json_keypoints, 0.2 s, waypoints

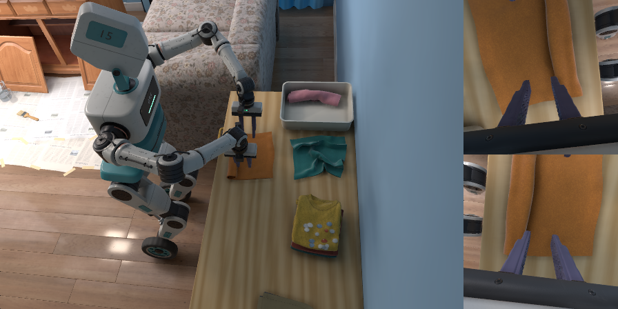R 511 -80 57, -1 21 -98, 100 0 -1, 39. L 509 86 55, -1 -21 -98, -100 0 2, 39. Base. Camera 768 -1082 1493, -18 58 -79, 98 14 -11
{"right": {"points": [512.3, -105.1, 174.8, 481.1, -80.2, 57.9, 540.0, -80.0, 57.0]}, "left": {"points": [510.8, 111.2, 172.4, 479.5, 86.4, 55.5, 538.6, 86.4, 54.6]}, "base": [0.0, 0.0, 0.000]}

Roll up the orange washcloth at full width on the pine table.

{"right": {"points": [486.1, -105.9, 175.7, 469.1, -80.5, 55.3, 532.6, -80.3, 63.4]}, "left": {"points": [485.7, 112.2, 173.6, 467.2, 87.4, 53.3, 530.9, 87.5, 60.6]}}
